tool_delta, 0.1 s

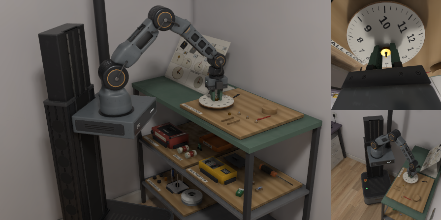R 219 708 1807, 1 100 0, 97 -1 22, 23. Base. Camera 765, -1 39 92, 100 4 0

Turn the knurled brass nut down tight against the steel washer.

R499500500499500558515
